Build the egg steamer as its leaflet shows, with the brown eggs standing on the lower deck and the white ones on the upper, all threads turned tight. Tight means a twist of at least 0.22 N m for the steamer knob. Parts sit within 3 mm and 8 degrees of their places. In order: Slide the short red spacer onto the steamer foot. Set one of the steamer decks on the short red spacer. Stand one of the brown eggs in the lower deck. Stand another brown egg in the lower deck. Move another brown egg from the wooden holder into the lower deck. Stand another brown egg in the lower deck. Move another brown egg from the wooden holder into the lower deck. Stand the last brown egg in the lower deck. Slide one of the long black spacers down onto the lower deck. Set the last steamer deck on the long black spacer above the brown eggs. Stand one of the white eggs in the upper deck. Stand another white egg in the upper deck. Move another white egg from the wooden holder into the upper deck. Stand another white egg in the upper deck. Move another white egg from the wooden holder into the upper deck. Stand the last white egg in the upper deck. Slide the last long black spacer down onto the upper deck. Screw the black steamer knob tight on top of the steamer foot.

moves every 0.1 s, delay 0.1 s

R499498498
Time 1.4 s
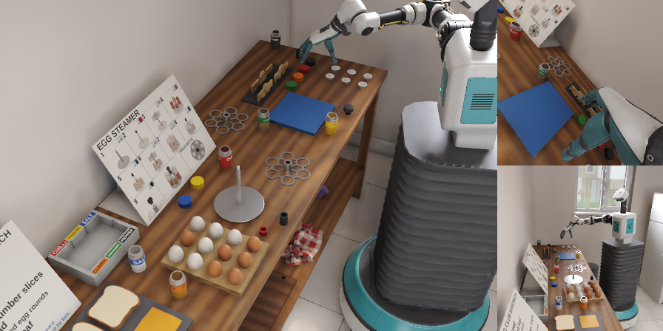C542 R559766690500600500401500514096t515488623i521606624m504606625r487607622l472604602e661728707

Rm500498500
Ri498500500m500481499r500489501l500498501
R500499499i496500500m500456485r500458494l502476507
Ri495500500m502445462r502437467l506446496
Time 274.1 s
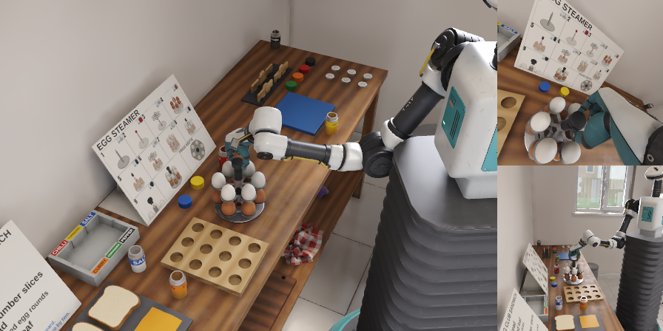C542 R488771556500600500438500578018t514523624i515570625m506543564r490541557l478541552e581741528

R500498498500552499500t504517496m500501499r499501499
R499498499500549499500t503513497i501488497
R500498499501538499500t501504499i500496499r500501500
R500497499501523499500t500499500i500501500m500499501r501499501
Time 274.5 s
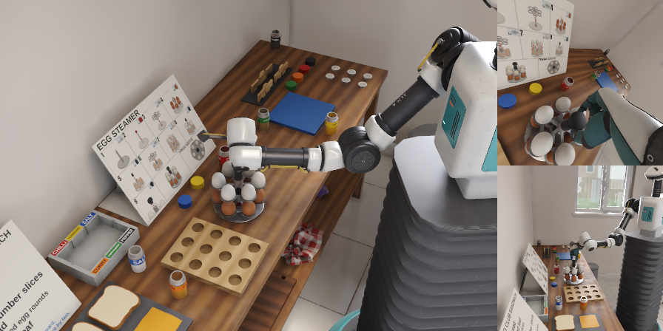C542 R488771556500600500509500600019t513523624i515570625m506545563r490542556l478542551e566731524

R500497499500505499500t501497500i501503500
R501498499499488500500t501495500i501504500
R502499498499469500500
R502499498500456500500t501498500i500503500m500500503r500499502l500499502
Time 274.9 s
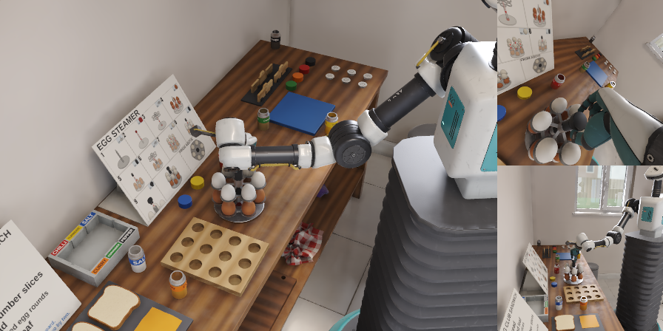C542 R487771556500600500513500599025t513519624i516574625m506544563r491541557l478542551e566731524

R502498499500450500500m500500506r500498503l501497503
R501498500500449500500m500500506r499499506l500499504
R501499500501449500500m500500506l500499503
R501499500500449501500t501500500m500500505
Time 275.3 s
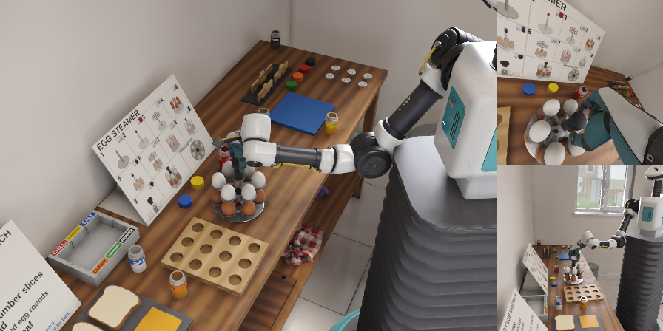C542 R488771556501600500450501587027t514518624i516576625m506544569r491540560l479540554e578739526

R501498499500449501500r500500502l500500503
R501498499500449500500m500500502r500500502
R501499499499449500500r500500502l500500503
R500498499499449500500r500500502
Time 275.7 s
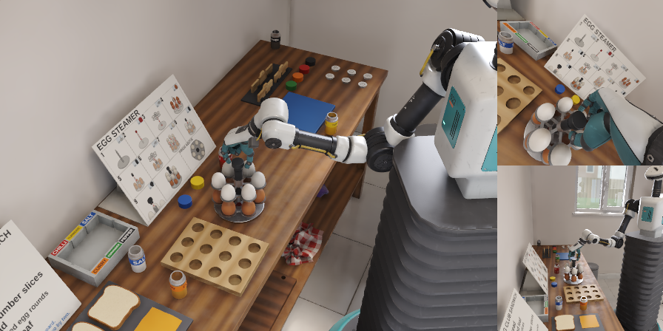C542 R488771556500600501404500528027t515518624i516576625m506544574r490540564l478540557e587744539

R500498499499449500500l501500501
R500498499499449500500l501500501
R501499500499450499500
R501498500499452499500
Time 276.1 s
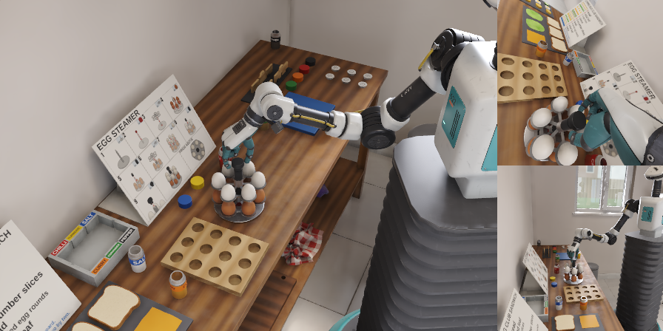C542 R488771556499600501412500453027t515518624i516576625m506544574r490540566l479540559e585739557

R501497499498462500500
R501497499498476500500
R501498500499488499500
hold
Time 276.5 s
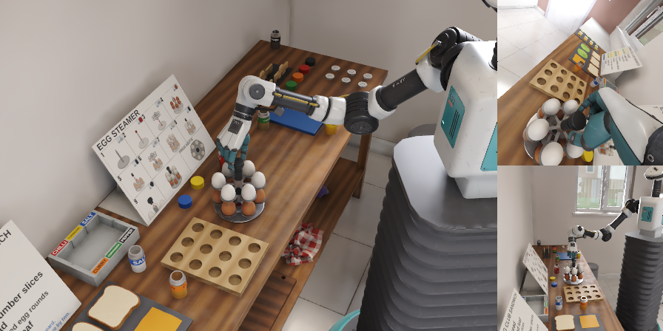C542 R487771556499600500450499414027t515518624i516576625m506544574r490540566l479540559e575731562

hold
hold
R501498499t500505500i499496500
hold
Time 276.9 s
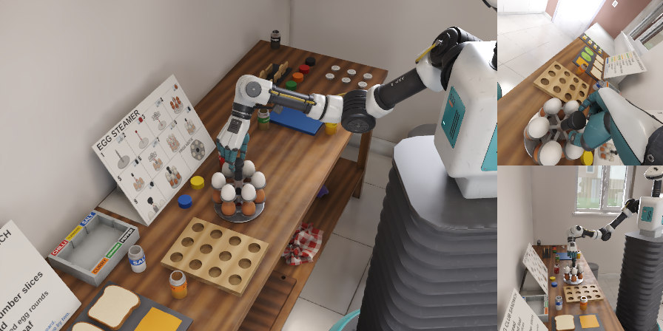C542 R488771556500600499453499412027t515518624i516576625m506544574r490540566l479540559e573730562

Ri500496500
Rt500503500i500495500
Rt500498500
Rt500501500i500498500
R501498499t501508498i501492498m500500498r500501498l500500499
Rt501515497i502486496m500500497r500500497l500500497
Rt501517497i502484496m500500497r500500497
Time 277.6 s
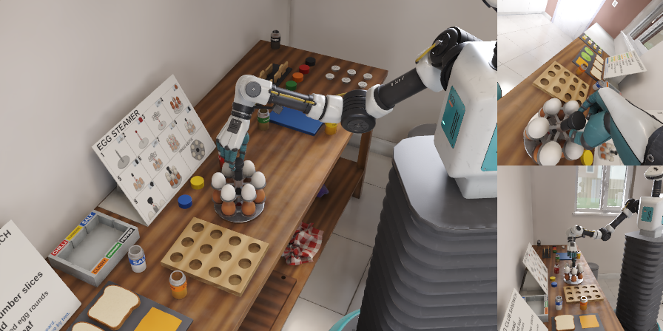C542 R487771556500600499453499412020t515522624i515570625m506544574r490540566l479540559e573730562

Rt501517497i502484496m500500497r500500497l501501497
R501498499501501500500m500500497r500500497
R501498499500508500500t501516496m500500497r500500497l501501498
R501498499500517500500i502483496m500500497r500500497l500500498
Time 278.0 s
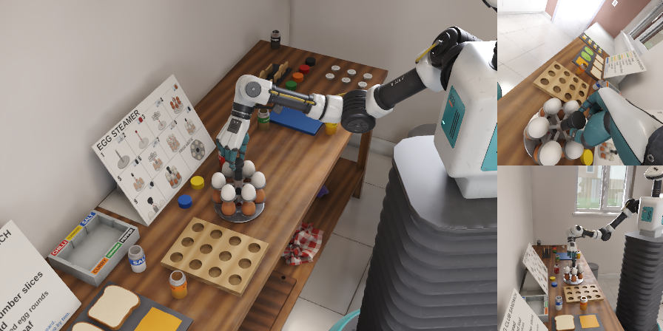C542 R487771556500600500452500412018t515523624i515570625m506544569r490540562l479540556e573730562

R501498499501531500500
R501498499501544500500m500500497r500501497l500500498
R501498499500550501500
R501499499500551501500t502516496m500500497r500501498l500501498
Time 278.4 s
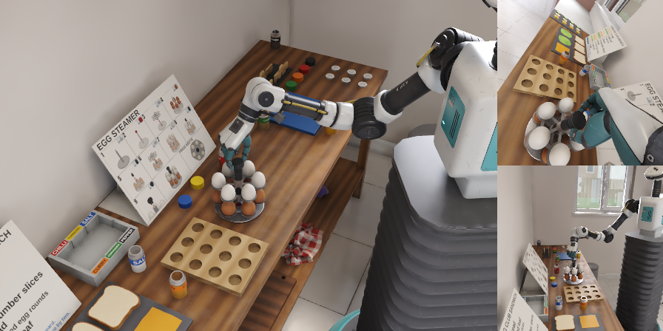C542 R488771556501600500419501441019t515523624i515570625m507544566r490540559l479541553e582736560

R500499499501551500500
R500499499501551500500
R500499498501551500500i502484496m500501499r500501499
R500499498501551500500
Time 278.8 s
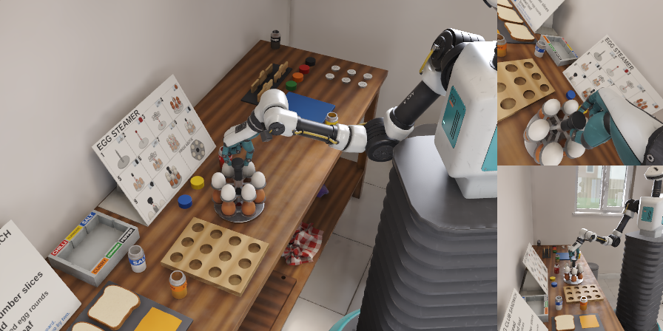C542 R488771556500600499403500523019t514523624i515569625m507544563r490541557l478542551e587744539

R500499498501552499500
R500499498501551499500t503517496r499501499
R500499498501551499500
R500498498501551499500
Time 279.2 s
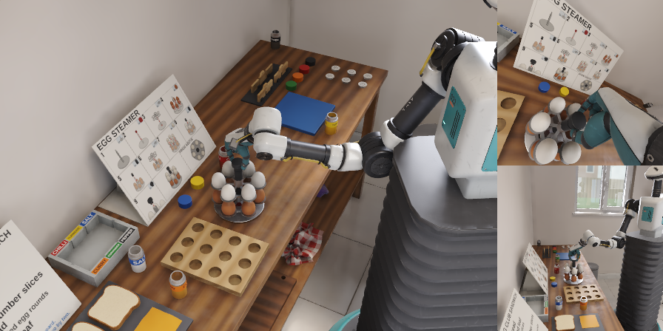C542 R488771556500600500438500579019t514523624i515569625m507545563r490542556l478542551e581741528

R500498498500551499500
R500498499500549499500t503513497i502488497
R500498499501537499500t501504499i500496499
R500498499501523499500t500499500i500501500
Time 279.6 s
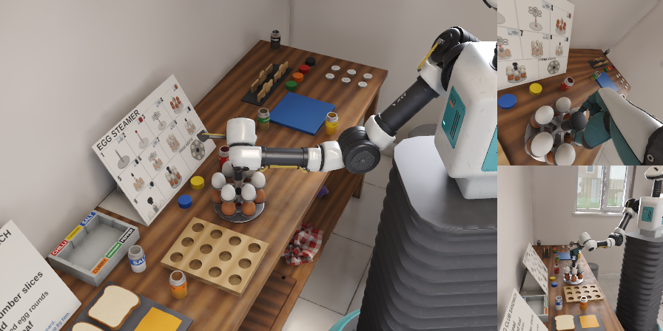C542 R488771556500600500516500599019t513523624i515570625m507545563r490543556l478542551e563728524

R500498499500504499500t501497500i500503500
R501498499499488499500t501495500i500505500
R502498498499469500500t502495500i500505500m500499505r500500503l500499502
R502499498499456500500t502497500m500498507r500499504l501498505
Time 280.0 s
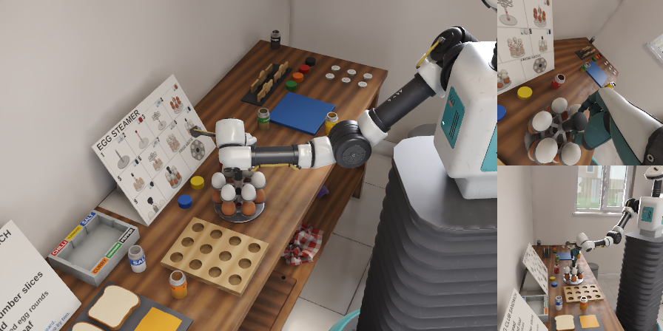C542 R487771556500600501519499598024t513520624i515573625m507545563r490543556l478542551e563728524

R502499499500451500500t502500500i501501500m500498508r500498507l500499504
R501498500500449500500m500500506r500499504
R501498499500449500500m500501504r500500503l500500502
R501498499500449501500m500501503r500500502
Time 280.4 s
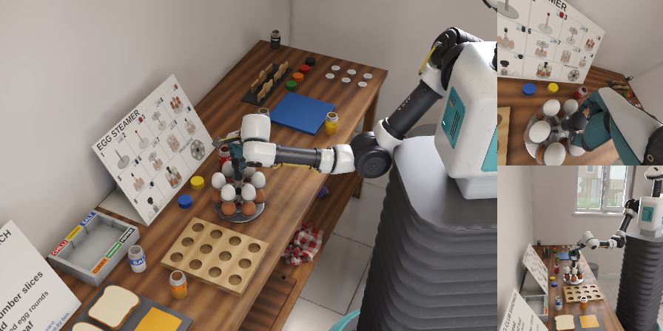C542 R488771556501600500450501587027t515517624i515576625m507543571r490541562l478540556e578739526

R501499499500449501500r500500502
R500499500500449501500r500500502l500500502
R500499499499449500500r500500502
R501498499499449500500
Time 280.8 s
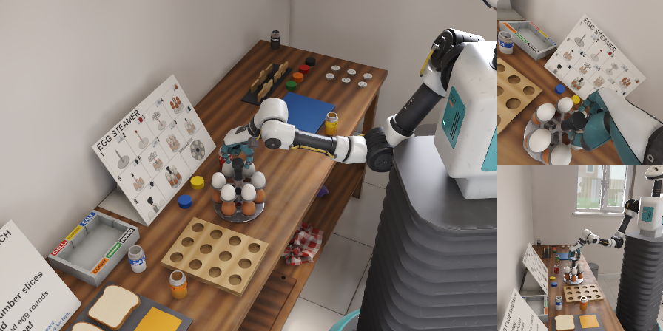C542 R488771556500600501404500528027t515518624i515576625m507543574r490541564l478540558e587744539

R501498499499449500500r500499501l501500501
R501498499499449500500
R500498500499449499500l501499501
R500498500499452499500
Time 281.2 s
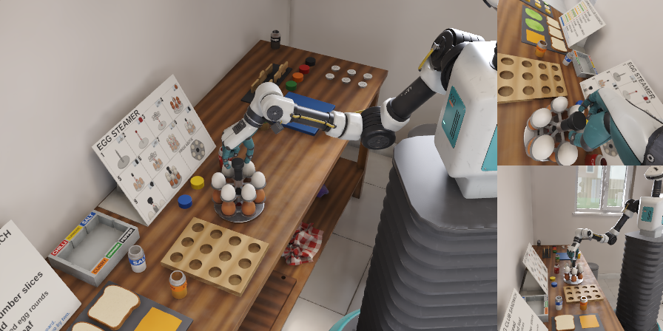C542 R488771556499600501412500453027t515518624i515576625m507544574r490540566l479540559e585739557

R500497499498462500500
R501497499498475500500
R502498499499488499500
R502498499
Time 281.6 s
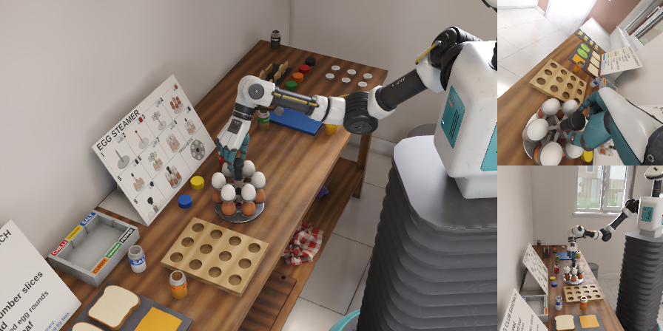C542 R487771556499600500450499413027t515518624i515576625m507544574r490540566l479539560e574731562

hold
R501498500500500500500
hold
R501498499500501500500
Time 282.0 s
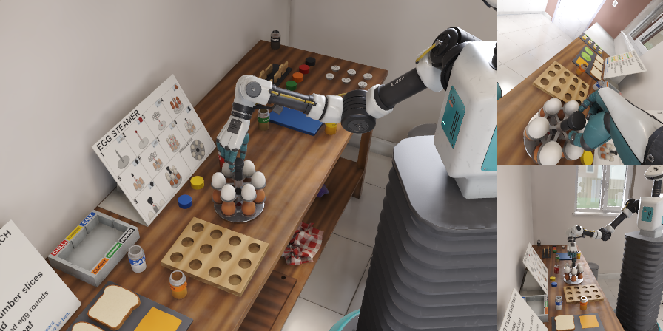C542 R488771556500600500453499412027t515518624i515576625m507544574r490540566l479539560e573730562

R501498499500506500500
R501498499500511500500t500504500i500495500
R502498499500508500500
Ri500495500
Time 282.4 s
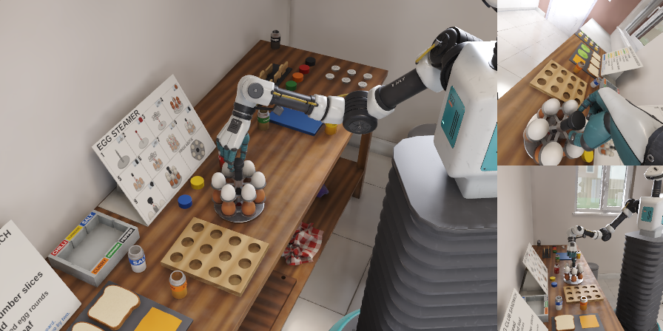C542 R487771556500600499446499416026t515518624i515575625m507544574r490540566l479539560e575731562

Rt500503500i500495500
Rt500503500i499500500
Rt500499501i500499500
Rt501512498i502486497m500500499r500501498l500500499
Rt502526493i504473491m500500497r500500497l500500497
Rt503535487i505465485l501500497
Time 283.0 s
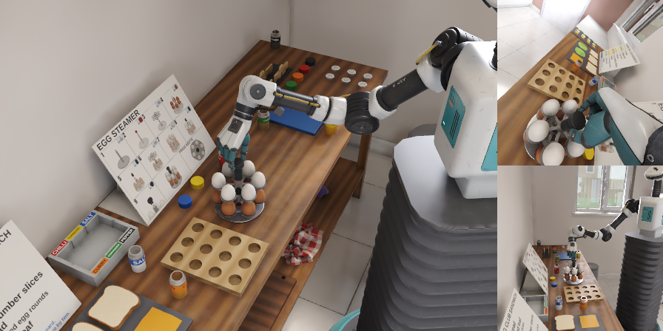C542 R488771556500600499444499417019t515523624i516570625m507543574r490540565l479539559e576732562

Rm500500497r500500497
Rt504535486i505465485m500500497r500500497l501501497
R501498499m500500497
R501498499501501500500m500500497r500500497l500500498
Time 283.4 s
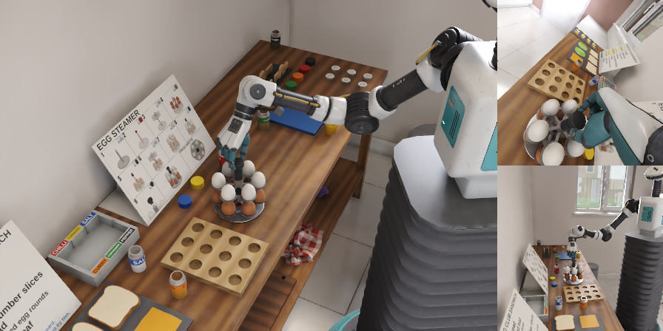C542 R488771556500600499444499417017t515524624i516569625m507544569r490540562l479540555e576732562

R501498499501508500500m500500497r500501497l500500498
R501498499500514501500
R501498499500514501500m500500497r500501497l500501498
R501498500500511500500
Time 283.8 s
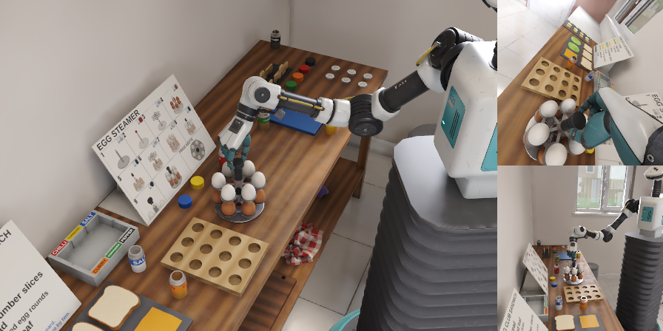C542 R488771556499600500433499426017t516524624i514569625m507544566r490541558l479540553e579733562

R500498499500509500500
R500498499500509500500t503535487m500501498r500501499l500501499
R501498499500509500500
R501498499500510500500
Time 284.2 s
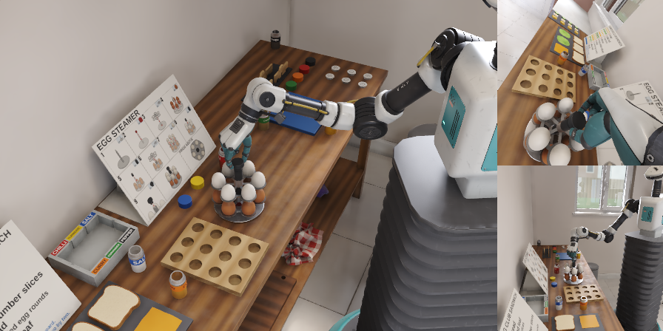C542 R488771556500600499423499436018t516524624i515569625m507544563r490541557l478541552e582735561

R501498499501516500500r499502499
R501498499501523500500
R501498499500526500500
R501498499500526500500
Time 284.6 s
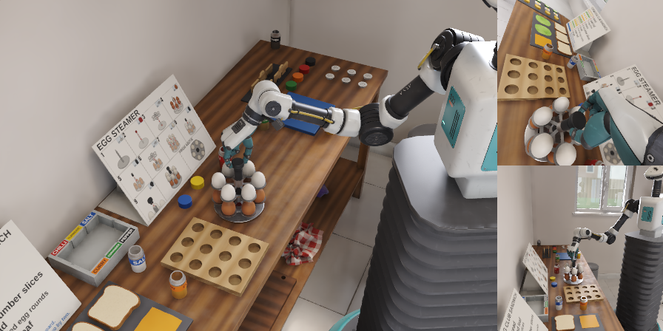C542 R488771556500600500407500464018t516524624i515569625m507545563r490543556l478542551e586740556

R501498499501526500500
R501498499501526500500
R501498499500526500500
R500498499500526500500
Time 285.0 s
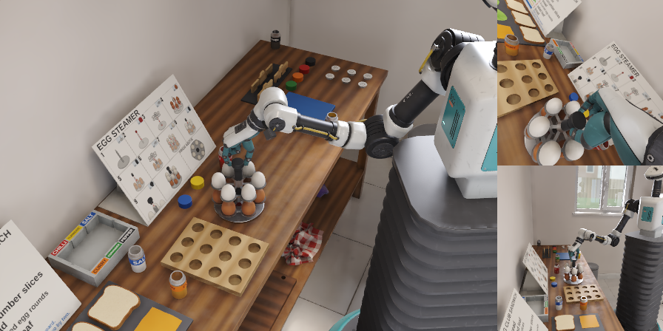C542 R488771556500600500400500502018t515524624i515569625m507545563r490543556l478542551e588743547

R500498499501526500500
R501498499501526500500
R501498499501526500500t502536486
R500498499501526500500
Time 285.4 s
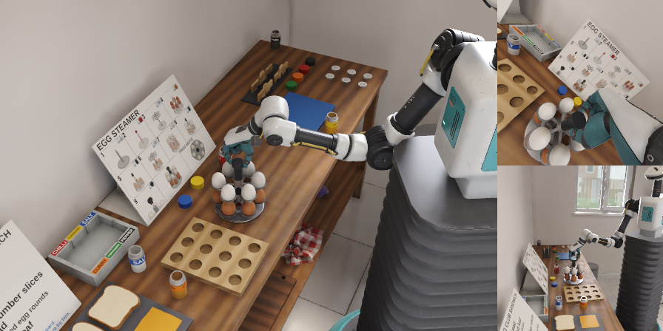C542 R488771556500600500407500536018t515523624i515569625m507545563r490543556l478542551e587744539

R500498499500526500500
R501498499500526500500
R501498499501527500500
R501498500501527499500
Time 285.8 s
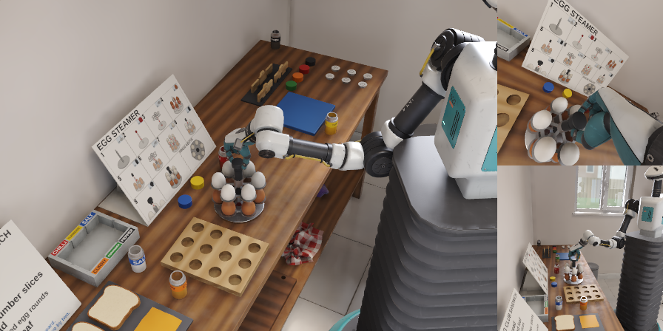C542 R488771556499600500428500569018t513524624i515569625m507545563r490543556l478542551e584743531

R501498499500526499500
R501498499500526500500t506535487
R501498499500527500500
R501498499500525500500t508535487
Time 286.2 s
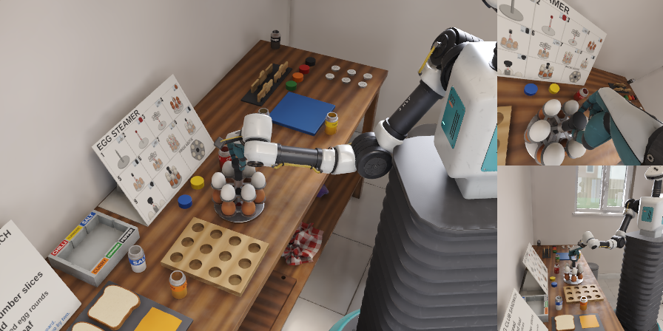C542 R487771556500600500461500592018t511524624i515569625m507545563r490543556l478542551e577739526

R501498499500519500500
R501498499500512500500
R501498499500509500500t510536487
R501498499500499500500
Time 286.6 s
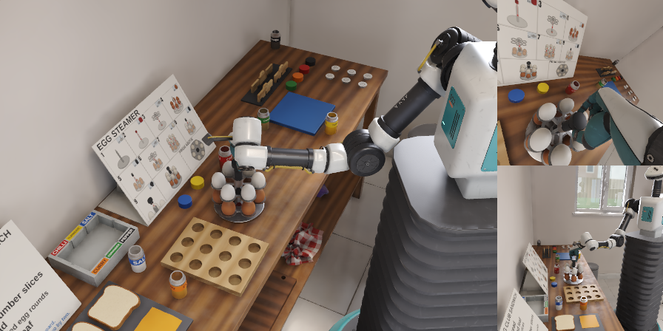C542 R487771556500600500485500599018t510524624i515569625m507545563r490543556l478542551e571735524

hold
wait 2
Rt510536486i506466486
hold
R501498499500504500500
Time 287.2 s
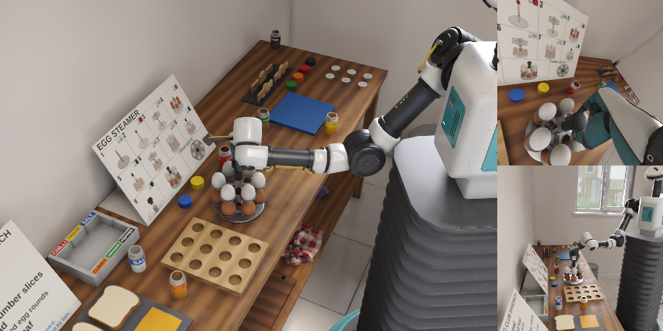C542 R488771556500600500482500598018t511523624i515569625m507545563r490543556l478542551e572735524

R501498499500508500500
R500498499500509500500
R500498499500509500500
R501498499500510500500t512536486
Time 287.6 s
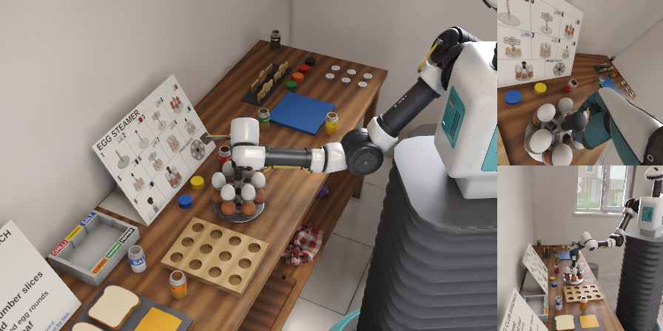C542 R488771556500600500491500600018t511524624i515569625m507545563r490543556l478542551e570734524

R501498499500510500500
R500498499500510500500
R500498499500510500500
R500498499500510500500
